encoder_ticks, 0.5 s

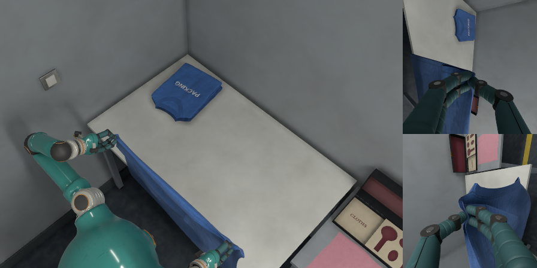R joints 145 118 -36 136 115 -103 -121, 297 -313 472, 84 0 -55, -55 1 -84, 0, tips 0 -12 144, 12 1 147, -12 3 146. L joints 145 118 -36 137 -64 102 59, 296 307 470, 84 -1 -54, 54 0 84, 0, tips 0 6 145, 12 -5 146, -12 -6 146. Torso joints 393. Base. Camera -65 -561 1801, 39 40 -83, 71 -70 0
3702,3389,1634,3601,3360,875,671,0,0,-12,144,12,1,147,-12,3,146,3703,3389,1638,3611,1317,3209,2725,0,0,6,145,12,-5,146,-12,-6,146,393,0,0,2048

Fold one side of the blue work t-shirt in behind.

3660,3378,1598,3587,3313,912,653,0,0,16,128,12,-24,132,-12,-19,133,3657,3373,1604,3594,1272,3178,2709,0,0,-24,126,12,17,133,-12,18,133,393,0,0,2048
